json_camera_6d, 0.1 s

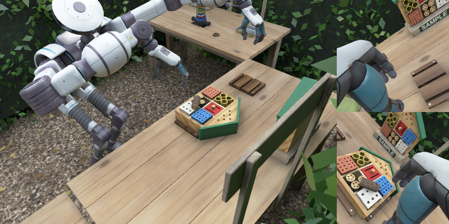R 14 -153 1163, 8 73 68, 92 21 -33, 100, tips 21 -2 154, 30 118 155, 6 118 155. L 459 -409 1421, 8 73 68, -68 -46 57, 51, tips 21 -23 153, 30 -94 155, 6 -94 154. Camera 940, -7 -73 -68
{"right": {"position": [0.014, -0.153, 1.163], "rotation": [0.383, -0.649, 0.657, 0.920, 0.210, -0.330], "gripper": 0.100, "thumb": [0.021, -0.002, 0.154], "index": [0.030, 0.118, 0.155], "middle": [0.006, 0.118, 0.155]}, "left": {"position": [0.459, -0.409, 1.421], "rotation": [-0.727, 0.505, -0.464, -0.682, -0.456, 0.572], "gripper": 0.051, "thumb": [0.021, -0.023, 0.153], "index": [0.030, -0.094, 0.155], "middle": [0.006, -0.094, 0.154]}}

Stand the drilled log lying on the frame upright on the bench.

{"right": {"position": [0.022, -0.148, 1.165], "rotation": [0.374, -0.668, 0.643, 0.924, 0.206, -0.323], "gripper": 0.097, "thumb": [0.021, 0.000, 0.154], "index": [0.030, 0.115, 0.155], "middle": [0.006, 0.115, 0.155]}, "left": {"position": [0.458, -0.409, 1.421], "rotation": [-0.727, 0.505, -0.464, -0.682, -0.456, 0.572], "gripper": 0.051, "thumb": [0.021, -0.022, 0.153], "index": [0.030, -0.094, 0.155], "middle": [0.006, -0.094, 0.154]}}
